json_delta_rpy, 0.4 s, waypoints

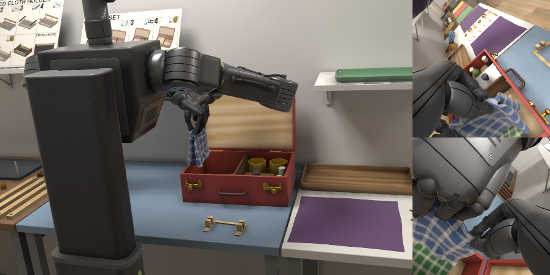R 470 -102 1041, 0 0 -100, -3 100 0, 0, tips 13 32 104, 22 40 105, 3 37 103, -9 36 47, -18 35 43. L 384 -113 1042, 0 1 -100, -3 100 1, 0, tips 13 -28 106, 18 -39 105, 6 -39 106, -8 -36 47, -18 -35 43. Base. Camera -984 -631 1468, 90 32 -29, 31 -95 -8

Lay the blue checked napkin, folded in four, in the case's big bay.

{"right": {"position": {"x": 42.9, "y": -85.5, "z": -14.2}, "rotation": {"roll": -0.2, "pitch": -0.1, "yaw": 0.0}, "thumb": {"thumb_x": 2.2, "thumb_y": 21.0, "thumb_z": -9.3}, "index": {"index_x": -5.8, "index_y": -8.9, "index_z": -3.9}, "middle": {"middle_x": 1.9, "middle_y": -5.5, "middle_z": -3.1}, "ring": {"ring_x": -0.2, "ring_y": 0.2, "ring_z": -0.3}, "little": {"little_x": 0.3, "little_y": 0.0, "little_z": 0.0}}, "left": {"position": {"x": 41.6, "y": -86.8, "z": -14.1}, "rotation": {"roll": -0.3, "pitch": -0.3, "yaw": 0.1}, "thumb": {"thumb_x": 2.5, "thumb_y": -28.0, "thumb_z": -11.3}, "index": {"index_x": -2.5, "index_y": 10.0, "index_z": -4.5}, "middle": {"middle_x": -2.9, "middle_y": 11.3, "middle_z": -7.0}, "ring": {"ring_x": -0.1, "ring_y": -0.2, "ring_z": -0.1}, "little": {"little_x": 0.4, "little_y": 0.9, "little_z": 0.6}}}
